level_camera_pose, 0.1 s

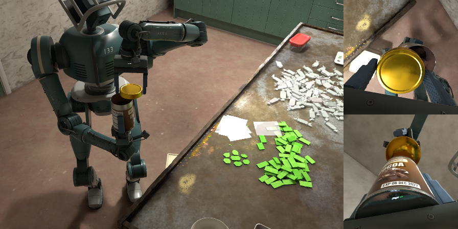R -166 755 944, -1 -100 1, -1 1 100, 76. L -129 671 960, -3 98 -18, -100 -4 -5, 84. Camera 1060, 1 63 78, 100 -2 0
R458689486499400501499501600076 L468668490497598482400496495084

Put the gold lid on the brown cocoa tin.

R459688486499400501499501600066 L461670490495597475400494495074
